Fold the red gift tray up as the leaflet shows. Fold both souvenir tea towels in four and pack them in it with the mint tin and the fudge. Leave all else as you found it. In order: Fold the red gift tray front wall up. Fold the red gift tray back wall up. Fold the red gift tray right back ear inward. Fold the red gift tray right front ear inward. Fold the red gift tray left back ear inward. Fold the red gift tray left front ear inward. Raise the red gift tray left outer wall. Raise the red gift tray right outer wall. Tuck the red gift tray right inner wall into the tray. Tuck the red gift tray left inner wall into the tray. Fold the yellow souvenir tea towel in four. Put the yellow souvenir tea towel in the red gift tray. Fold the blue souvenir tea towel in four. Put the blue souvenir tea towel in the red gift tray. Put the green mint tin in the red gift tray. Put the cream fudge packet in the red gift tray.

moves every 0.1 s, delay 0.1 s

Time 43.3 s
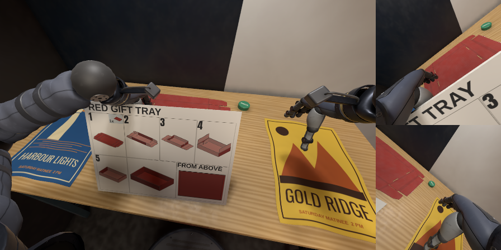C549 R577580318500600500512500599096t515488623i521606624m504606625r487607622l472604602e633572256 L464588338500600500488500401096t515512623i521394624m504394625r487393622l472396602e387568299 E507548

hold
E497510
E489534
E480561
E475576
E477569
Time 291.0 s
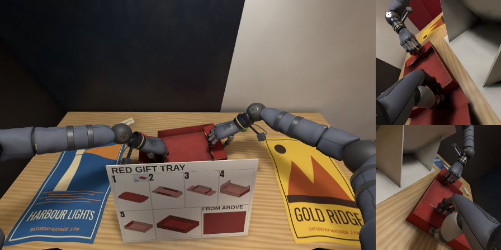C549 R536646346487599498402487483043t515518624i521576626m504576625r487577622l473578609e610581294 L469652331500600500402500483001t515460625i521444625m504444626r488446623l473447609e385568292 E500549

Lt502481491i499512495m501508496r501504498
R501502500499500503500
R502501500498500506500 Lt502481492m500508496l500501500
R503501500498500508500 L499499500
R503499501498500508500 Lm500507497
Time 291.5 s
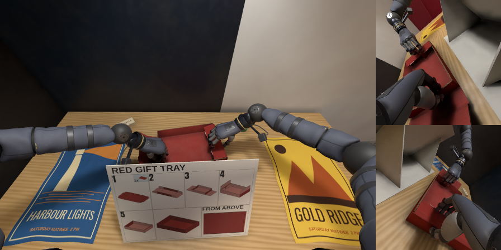C549 R537646346483598497403483483043t515518624i521576626m504576626r487577622l473578609e610582293 L469652331500600500401500483000t515459623i521446625m504447625r488447621l473450609e385568292 E500549

R502498500499500508500 L500499501r500502499
R501498500499500508500
R501499501499500505500
R501500501500500502500
Rm500499499
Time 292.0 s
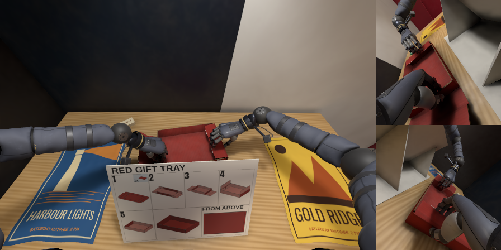C549 R537645347470595495406469483044t515517624i521576626m504576626r487577622l473578609e610586290 L469651331500600500402500483000t515459624i521446625m503447625r488447621l473450609e385568291 E500549

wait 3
R499500499t501502500
hold
hold
Rm501500500
Rt501503500
Rm500501500
R498501499500500496500
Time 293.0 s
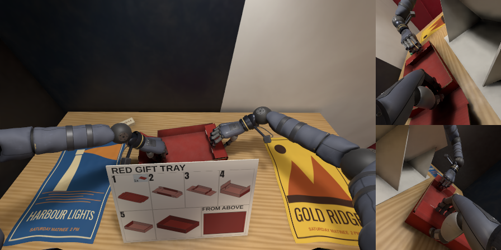C549 R537646346469595495406469483044t515517624i521576626m505575625r487577622l473578609e610586290 L469651331500600500402500483000t515460624i521447625m503447625r488447621l473450609e385568291 E500549

R494503499501500489500
R492504499502500485500t501503500
R493504499503500483500e496484512
R496505500503500484500e496484511
R498505500503500488500m500500501
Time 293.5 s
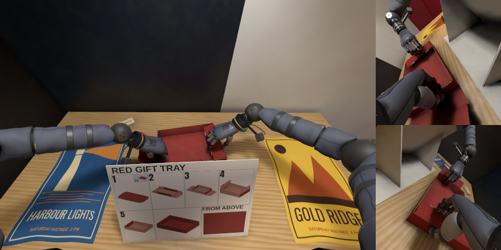C549 R536647346492600498402492483044t515517625i521576626m504576625r487577622l473578609e609581294 L469651331500600500402500483000t515460624i521447625m503447625r488447621l473450609e385568291 E500549

R499504500502500492500 Lt502480491r500501500
hold
hold
hold
R499503500501500494500t499501500i500494500m500494500r500495500l500496500
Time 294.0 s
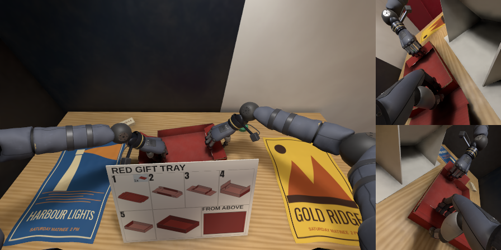C549 R536648346502600501402502483043t516518625i521576626m504576626r487577622l473578609e607578297 L469651331500600500402500483000t515459624i521446625m503447625r488447622l473450609e385568291 E500549

R499505500502500488500
R499506500502500486500t499500500i500494500m500500499r500495500l500496500 L500500500
R500506500502500487500t500508499i500496499m500498499r500494500l500493500
R501506500502500488500t501511498i500496499m500498499r500495500
R502506500502500489500t501509499i500498499m500497500r500496500
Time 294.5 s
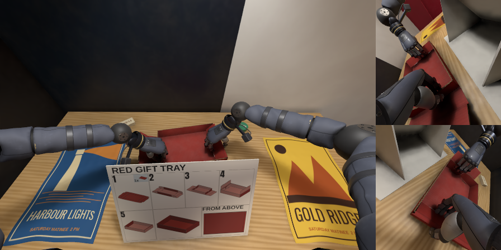C549 R536651346522597504404522483038t515519624i521570625m504572625r487569622l473571609e604575301 L469651331500600500402500483000t515459623i521446625m503447625r488447622l473450609e385568291 E500549

R501505500502500490500t500508499i500496499m500498500r500497500l500497500
R501504500502500491500t500508499i500495499m500497500e491493508
R500503500t500508499i500494499m500496500r500498500
R500502500500500498500t500509498i500494499m500496499l500498500
Rt501511498i500494499m500496499r500498500
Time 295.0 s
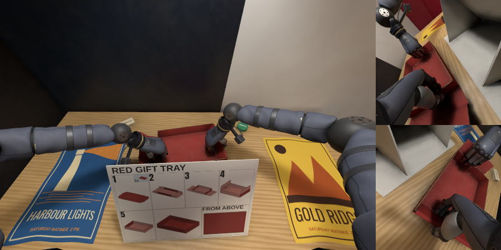C549 R537653346536593507408536484029t515523624i521566625m504569625r487565622l473567609e600572304 L469651331500600500402500483000t515459623i521446625m503447625r488447622l473450609e385568291 E500549

Rt501513497i499494499m500496499r500498500l500498500
R500500500t501513498i499494499
Rt501514497i499493498m500497499r500498500l500498500
Rt501514497i500493498m500496499
Rt501515496i500492498m500495499r500498500l500498500
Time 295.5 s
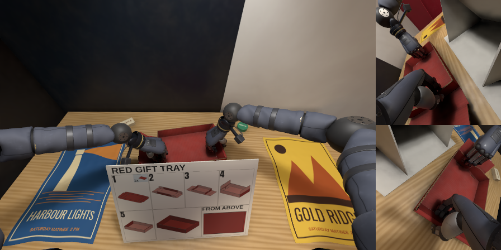C549 R538653346536593506409537484022t515527624i520563624m504565624r487562622l473564609e599572304 L469651331500600500401500483000t515459624i521446625m503447625r488447622l473450609e385568291 E500549

Rt502516496i500492498
R500501500500500502500t502518495i500491498
R501501500500500503500t502520495m500495499r500498500l499499500
R502501501499500504500t502521493i500490497m500494498
R503501501499500505500t502522493i500489496m500493498r501496499l500498500
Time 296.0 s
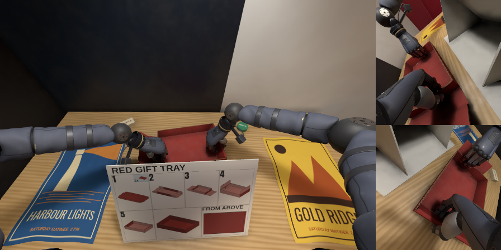C549 R538652347533594506407533484020t515528624i521562625m504564625r487561622l472563609e601573304 L469651331500600500402500483000t515459623i521446625m503447625r488447622l473450609e385568292 E500549

R503502501499500505500t502523492i499488496m500492497r501495498l500498500
R503502500499500506500t502523493i499487496
R504502501499500508500t502524492l500499500
R505502501498500510500t502525491i500486495m501492497l500499500
R505503501498500510500t502526490i499485494m501491497l500498500
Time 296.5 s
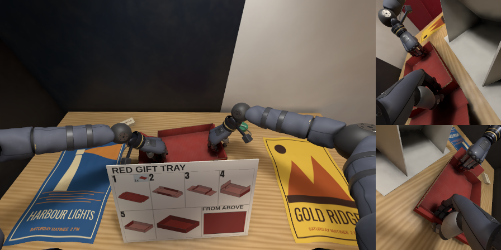C549 R539652347522598504404522483016t515531623i521561625m504562624r488560621l472561609e604574301 L469651331500600500402500483000t515459623i521446625m503447625r488447622l473450609e385568292 E500549

R504503501498501510500t503526490i499484494
hold
R502503500499500502500t503526490i500482494m500491497r500495498
Rt503527489i500482493m500490496
hold
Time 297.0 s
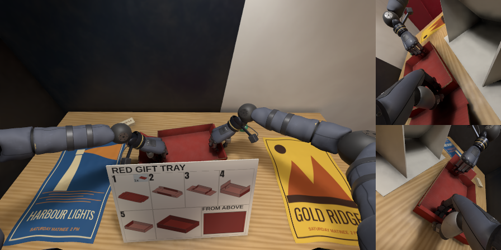C549 R539652347511599502402511482014t515533623i522560625m504561625r488559621l472559609e607577298 L469651331500600500402500483000t515459623i521446625m503447625r488447622l473450609e385568292 E500549

R502504500t503529488i498481492
Rt503530487
hold
Rt504531486i499480491m501490495
Rt504532485m501489495r501495498
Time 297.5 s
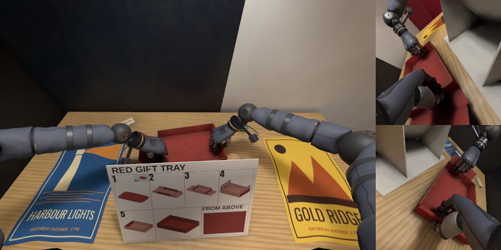C549 R539652347511599502402511482012t515533623i520560625m504561624r487559621l472559609e607577298 L469651332500600500402500483000t515459623i521446625m503447625r488447622l473450609e385568292 E500549

hold
hold
hold
hold
hold
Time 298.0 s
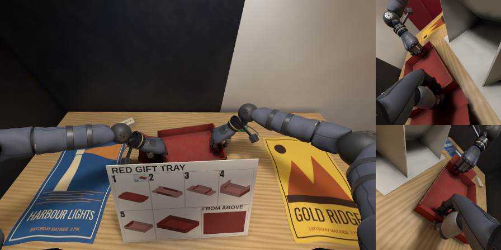C549 R539652347511599502402511482008t515535622i519558624m504559624r488558620l472559609e606577298 L469651331500600500402500483000t515459623i521446625m503447625r488447622l473450609e385568292 E500549

hold
hold
hold
R497504500501500498500
R497505499501500496500t503522492i501485494m500494497r500497499
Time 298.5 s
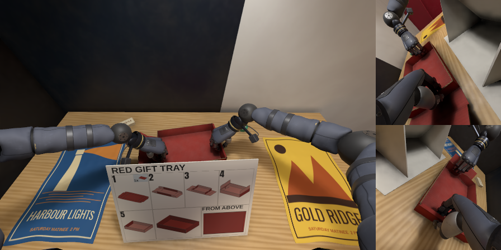C549 R540653347512599502402512482005t515537621i519557624m504558623r488557620l472559609e606577298 L469651331500600500401500483000t515459624i521447625m503447625r488447622l473450609e385568292 E500549

R496506499501500495500t502517494i501488495m500495497
R496507499500501494500t502515495i501490496m500496498r500498500
R496508499500500494500t502515495i500493497m501498499
R497508499501500494500t502515495i500496499m501500500r500501501
R497508499501500494500t501515495i500497500m500501501r499500500
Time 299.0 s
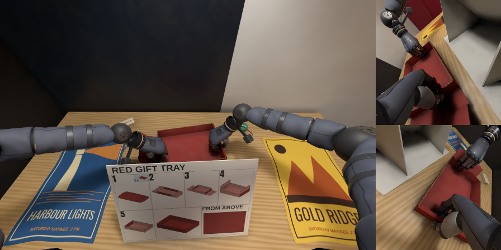C549 R539654347522598504404522483006t515534623i521554622m504555622r488555620l472559609e604576300 L469651332500600500401500483000t515459624i521447625m503447625r488447622l473450609e385568292 E500549

R497508499501500495500t501514495i500498500r500501501 Lt501480492i500509497r500502499
R497506499500500497500
Rt501513496
Ri500498499r500499500
hold
Rt502518494i500496498
Rt503530487i499490496m500497499r500497499
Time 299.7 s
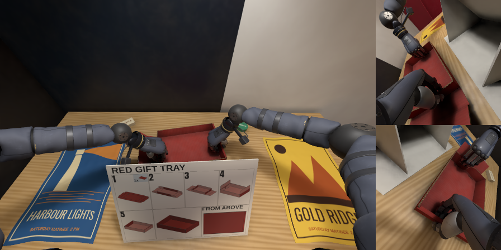C549 R538655347528596505406529484008t515533623i521555623m504556623r488556621l472559609e602575302 L469651331500600500401500483000t515460624i522447625m503447625r487447622l473450609e385568292 E500549

Rt504534484i499488495m500495498r500496499
Rt505535482i499485494m501493497l500498500
Rt505535483m501492497r501496498l500497500
R499504499i499484494r501495498
hold
Ri497486494r500496498
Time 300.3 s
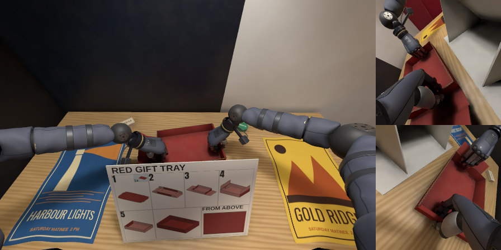C549 R538655347528596505405528484005t516535623i523554624m505555623r488554621l472556609e602575302 L469651331500600500401500483000t515460624i522447625m503447625r487446622l473450609e385568292 E500549

hold
hold
R499505499500499498500e497497503
R499505499500499496500i500485493
R499506499501500496500
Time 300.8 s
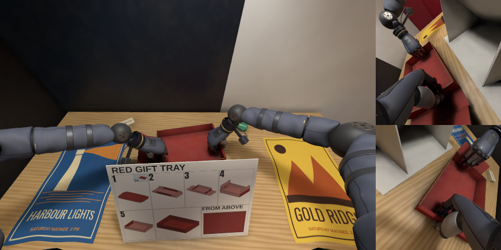C549 R538655347530595506406530483005t515535623i521554624m505555623r488554620l473556609e601574303 L469651332500600500401500483000t515460624i522447625m503447625r487446622l473450609e385568292 E500549

R499506499501500496500
R500507498500500495500i497487494m500493496
R500507498500500495500
R500508498500500495500
R499508498500500495500
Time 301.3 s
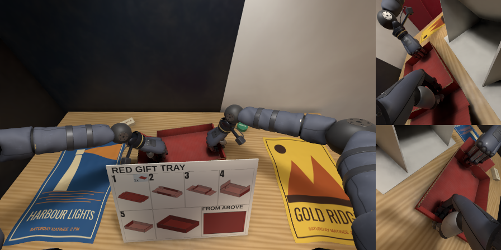C549 R538655347535593507408536484005t516534623i522554624m505555623r488554620l473556609e600573304 L469651332500600500401500483000t515460624i522447625m503447625r487446622l473450609e385568292 E500549

R500508498500500495500 Lt502479491
hold
R500508499
hold
Rt505537481i498484492m500493498r500498500
R500509498
R500510498
hold
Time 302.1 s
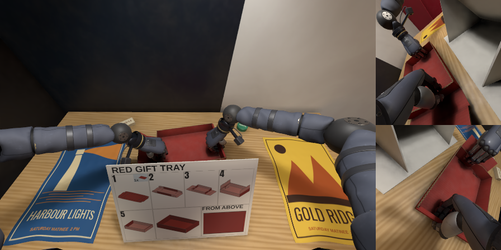C549 R538655347537593508409538484006t516534623i523553623m504555623r487553620l473556609e599573305 L469651332500600500401500483000t515460624i522447625m503447625r487446622l473450609e385568292 E500549

R500511498
R501512498
R501512498
R501513498
R501514498
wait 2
R501512498t503532486i497489496m500496499
R501511498t502527490i497492497m500498500
R501509498t502524492i497493498m500499500r501500500
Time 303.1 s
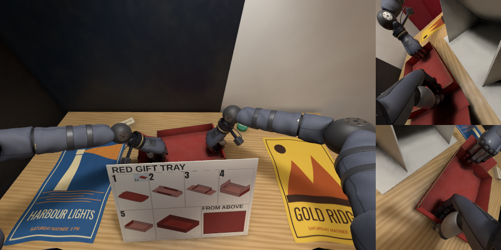C549 R538655348537593508409538484006t516533623i522553623m504554623r487553620l473556609e599574305 L469651332500600500402500483000t515460624i522447625m503447625r487446622l473450609e385568292 E500549

R501507499t502521493i499494498
R501506499t502519494i499495498m500499500
R500505499t502517495i500495498r500500501
R500504499t501516496i499496499m500499500
Rt501515496m501500500 Lt503478490m501506497
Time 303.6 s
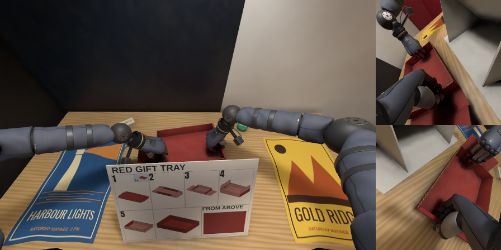C549 R538655347538592507409539484007t515533623i521554623m504555623r488554621l473556609e599573305 L469651331500600500401500483000t515460624i522447625m503447625r487446622l473450609e385568292 E500549

Rr500498499
Rt502514496
Rm500499500
hold
Rt501510498i500497499r500499500
Rt500503500i500499500m500500499
R500503499t500499500i500501500m500501500r500501500l500501500
Rt500499500i500502500m500503500r500502500l500503500
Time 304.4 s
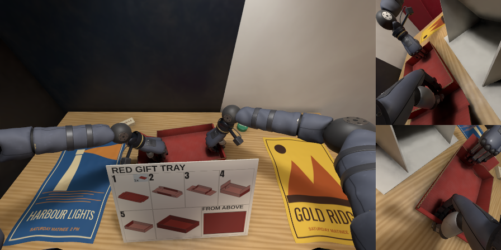C549 R538655347539592507409539484010t515531624i520555624m505556623r488554621l473556609e598573305 L469651331500600500401500483000t515459624i522447625m504447625r487446622l473450609e385568292 E500549

R500502500t500498499i500504500m500504500r500504500l500504500
R500500500i500503500
hold
hold
Rt501501500 L500500500
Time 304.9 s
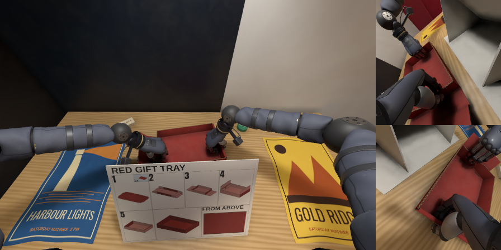C549 R538656346539592507410540484017t514528623i520559624m505560623r488558621l473560609e598573305 L469651331500600500401500483000t515459624i522447625m504446625r487446622l473450609e385568291 E500549

hold
Lt503479491i498510496
R499499500t501496500i500507500m500507501r500508500l500508500
R499497500t501494501i500509501m500508502r500510500
R500493500500500501500t500494501i500509501m500508502r500510500l500509500
R502488500499500505500t500496501r500506500l500507500
R503484501499500509500i501503500
R504482502498500510500t500502500
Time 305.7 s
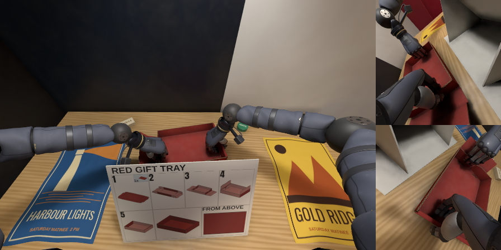C549 R538652347535594506408535483033t515521625i520568625m505569625r488569621l473571609e602572303 L469651331500600500402500483000t515459624i520446625m504447625r487447621l473450609e385568291 E500549

R505482502498500511500m499501500
R504485504498500512500
R503487506498500513500
R503488507497500513500
R504489507497500514500e506503494
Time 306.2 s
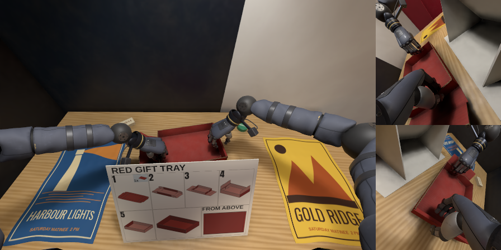C549 R539643349513599503402513482032t516523624i521570625m504570625r488570621l473572609e608573298 L469651331500600500402500483000t515459624i520446625m504447625r487447621l473450609e385568291 E500549

R507495508497500514500
R509500510498501514500
R509502509498501513500
R509502509498500512500
R505501506498500508500
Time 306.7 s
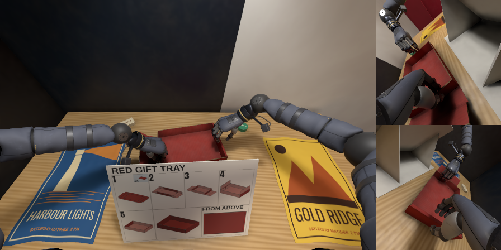C549 R542642353490599499402490483032t516523624i521570625m504570625r488570621l473572609e609577296 L469651331500600500402500483000t515459624i520446625m504447625r487447621l473450609e385568291 E500549

R501501502499500503500
Lt502480491i500512495r500501500
hold
hold
R502501500
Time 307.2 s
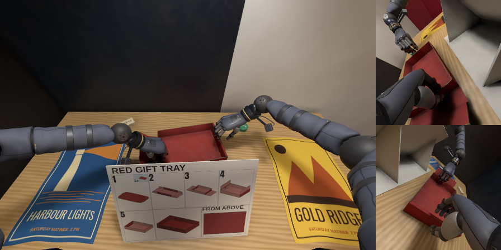C549 R543642354483598497403482483032t516523624i521570625m504570625r488570621l473572609e608579296 L469651331500600500402500483000t515459624i520446625m504447625r487447622l473450609e385568291 E500549

R504502500
R505502501
R505502501
R503503500
R501504500
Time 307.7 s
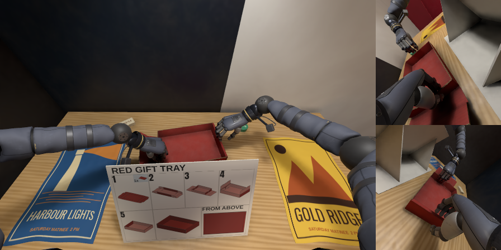C549 R545643355483598497403482483032t516523624i521570625m504570625r488570621l473572609e608580295 L469651331500600500402500483000t515459624i520446625m504447625r487447622l473450609e385568291 E500549

R500504500
R500504500
R500505500
R500506500
R501508500m500501501
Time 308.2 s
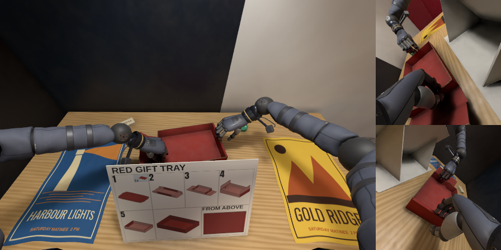C549 R545644355482598497403482483031t516523624i521570625m504569624r488570621l473572609e608581296 L469651332500600500402500483000t515459624i520446625m504447625r487447622l473450609e385568292 E500549

R501509500
Ri500500501 Lt501480491m500506498r501502500
Rm500502502
Ri499501501m500502503
hold
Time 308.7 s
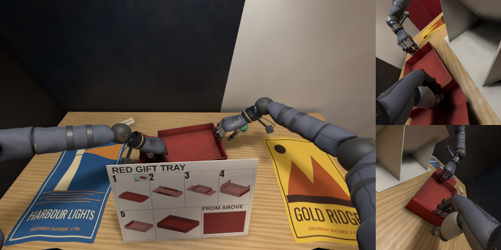C549 R545644355481598498403481483031t516523624i521569625m504569624r488570621l473572609e607581296 L469651332500600500402500483000t515459624i520446625m503447626r488448622l473450609e385568292 E500549

Rm500503503
hold
R502510499
R502511499
R502512499
Rm500504503
R501513499
R502514499m499504503
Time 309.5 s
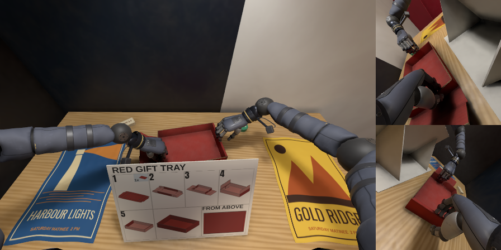C549 R545644355481598498403481483032t516523624i521570626m504569625r488570621l473572609e607581296 L469651332500600500402500483000t515459624i520446625m503447626r488448622l473450609e385568292 E500549

R502514499i501500500
hold
R502514500m499504504
Ri500500499
hold
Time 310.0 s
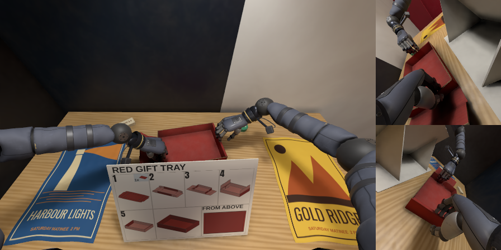C549 R545645356480598498403480483032t516523624i521570626m504570624r488570621l473572609e607582296 L469651332500600500402500483000t515459624i520446625m503447626r488448622l473450609e385568292 E500549

Lt501482493i500511496m501505498
L501500502t500492497i500505498m500502499r500501500
R502512500i500500501 L501498502t500501500i500499500m500499500r500499500
R502511500m499504505 L500497502t500501500i499498500m500498500r500498500l500498500
L500497502t500502500i499497500m500497500r500496500l500496500
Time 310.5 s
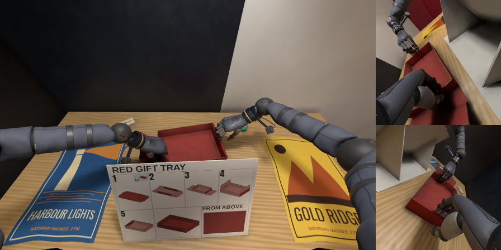C549 R545644355480598498403480483032t516523624i521570625m504569625r488570621l473572609e607582296 L469651332500600500402500483000t515461624i521445626m503446626r488448622l473450609e385568292 E500549

R501510500 L500493504500500499500t500503500i500496500m500496500r500495500l500495500
R501510500m499505504 L499487506500499497500t500510500i500491500m500489500r500489500l500485500
R501509500m499505503 L498483508501499495500t500518500i501484500m500487499r500485500l500480500
L497482508501500495500t500518500i500484499m500483499r500482499l500479500
L491484506501500495500i500489500
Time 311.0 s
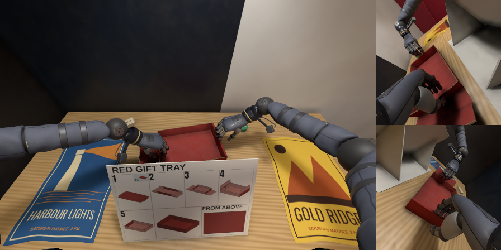C549 R545644355481598498403481483032t516523624i521570626m504570626r488570621l473572609e607581296 L468644334505600501402505482025t515473624i521432626m503434625r488434622l473432610e383567290 E500549

Rm499505502 L483485505501500494500i500495500l500493500e486497483
L478486505501500493500e485496481
L477486505501500493500e486498480
L471490504500500493500
Rm499505502 L463497502500500494500
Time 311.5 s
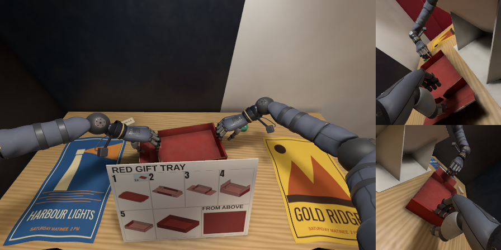C549 R545644355481598498403481483032t516523624i521570626m504570626r488570621l473572609e608581296 L459636336517599504403517482043t515482624i521424625m503424625r488424621l473422610e376565281 E500549

L458501501501500495500
L457502501501500495500
L462509501500500496500
L470519501
L483526501
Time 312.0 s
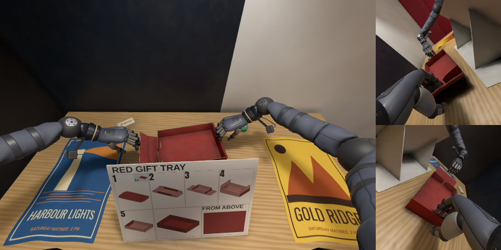C549 R545644355481598498403481483032t516523624i521570626m504570625r488570621l473572609e608581296 L438637336526597505405526482043t515482624i521424625m503424625r488424621l473422610e370567268 E500549

Rm500504502 L495529502
L501522502e504506506
hold
hold
hold
